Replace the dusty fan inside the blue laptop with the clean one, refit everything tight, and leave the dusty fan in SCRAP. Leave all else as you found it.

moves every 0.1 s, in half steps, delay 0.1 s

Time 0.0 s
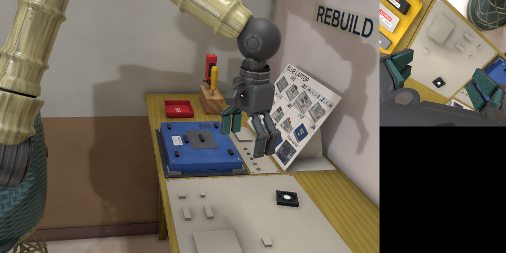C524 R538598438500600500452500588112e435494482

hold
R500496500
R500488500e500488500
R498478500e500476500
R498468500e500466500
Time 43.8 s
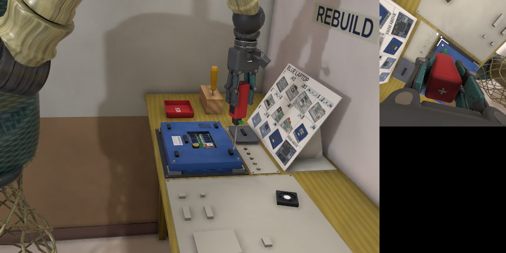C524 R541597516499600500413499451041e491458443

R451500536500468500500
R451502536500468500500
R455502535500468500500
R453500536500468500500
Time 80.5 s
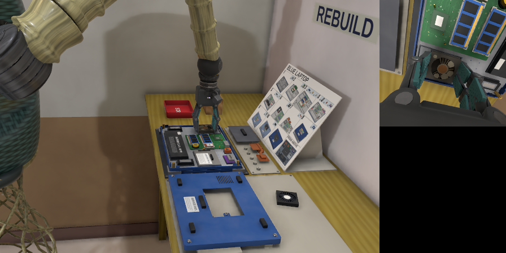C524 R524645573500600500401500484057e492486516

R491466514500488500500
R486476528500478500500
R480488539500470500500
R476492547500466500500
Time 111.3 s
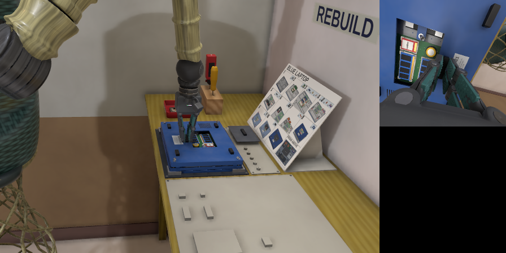C524 R506642541500600500401500484011e486472505

hold
hold
R502538500
R500542500
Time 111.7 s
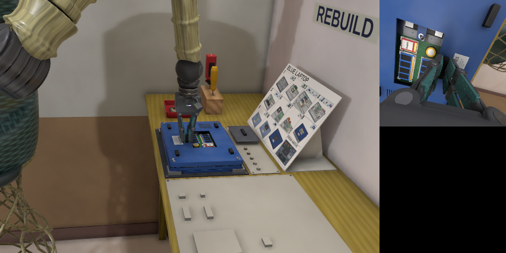C524 R506642541500600499401500485011e486472506

hold
hold
R500532500
R500522500
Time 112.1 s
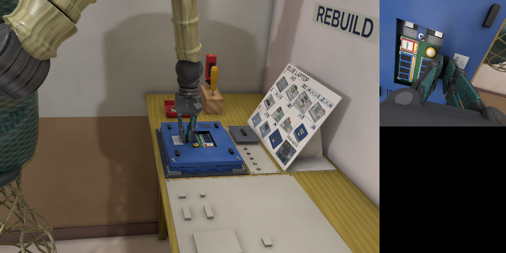C524 R506642541500600499401500485011e486472506

R502512500502500500500
R500504500
R500496500
R500488500
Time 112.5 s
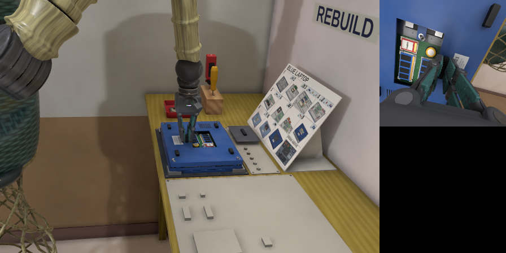C524 R506642541500600499401500485011e484471506

R500482500
R498478499
R498482499501502498500
R498486500
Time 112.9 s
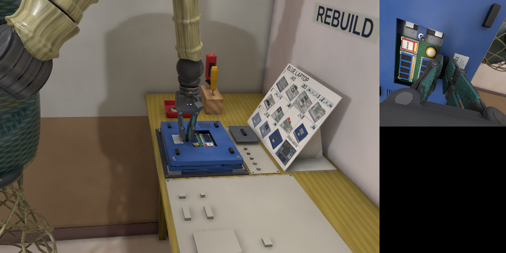C524 R506641541499600499401499484011e485470504

hold
hold
hold
hold
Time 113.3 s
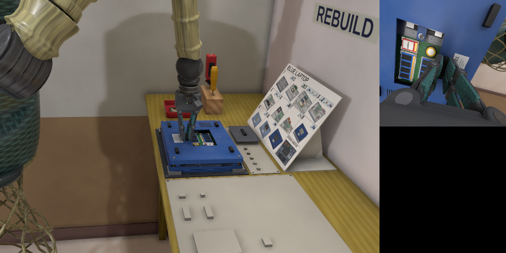C524 R506641541500600498401500485011e484470505

hold
R498496500
R498498500
R498500499
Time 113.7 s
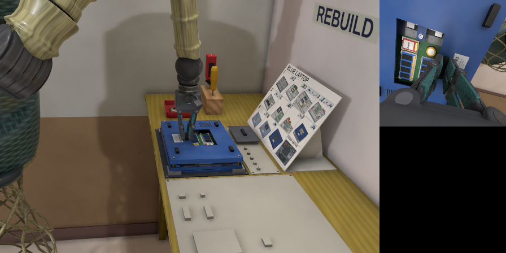C524 R506641541501600498401501485011e483470507

R500500498
R500500498
R500500500
R498502500
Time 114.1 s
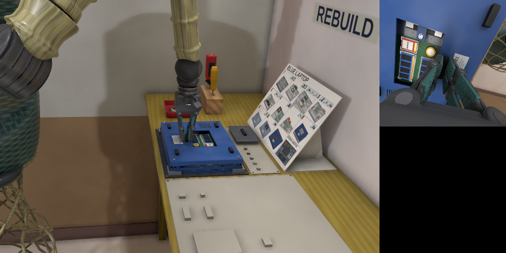C524 R506642541501600499401500485011e484471506

R498504500
hold
hold
hold
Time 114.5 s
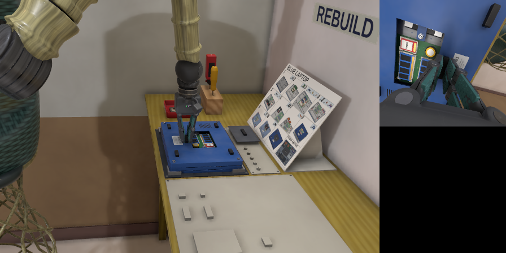C524 R506643541500600500401500485011e485471505

hold
hold
hold
hold
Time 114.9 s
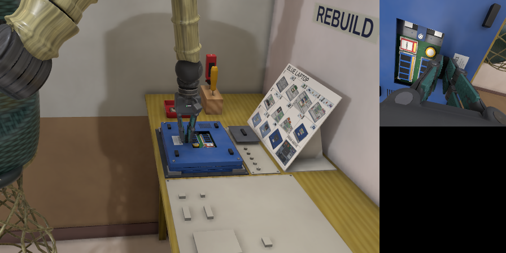C524 R506643541500600500401500485011e485471506

R500504500
R500510500
R500516500
R500522500
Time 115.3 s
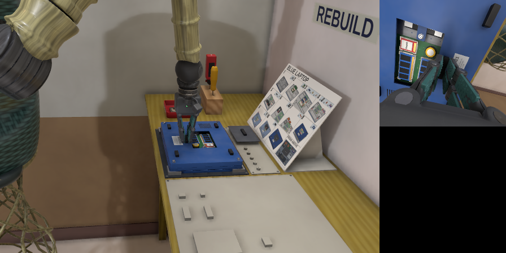C524 R506643541500600501401500485011e486472505

R500528500
R500534500
hold
hold
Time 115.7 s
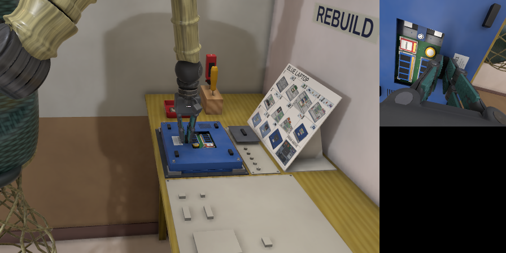C524 R506643541500600501401501485011e486472506

R500518498
R500504498498500500516
R500502498
R498502499
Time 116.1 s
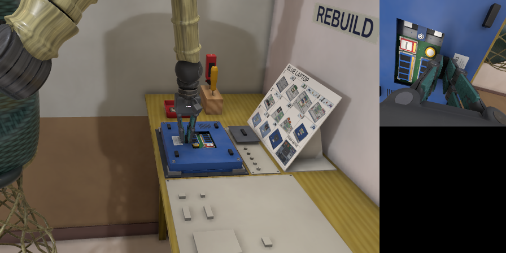C524 R506643541500600500401500485024e485471505

hold
R498498500
R498482500
R501464506500498500540
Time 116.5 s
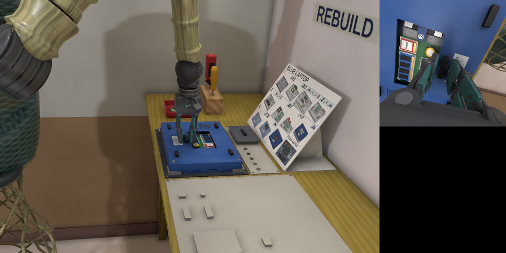C524 R506642541500600500401500485028e484470505

R505458523500492500540
R508462543500484500540
R516460568500474500538
R520456586500468500500
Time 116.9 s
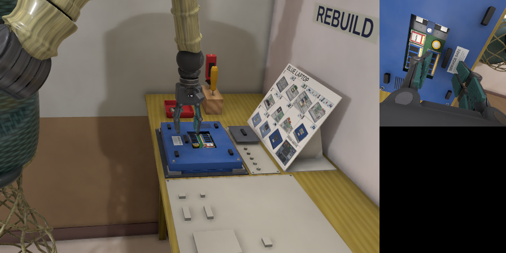C524 R507633548500600500403500476077e483467501

R519452592500466500500
R519452592500466500500
R521452592500466500500
R521456590500466500500
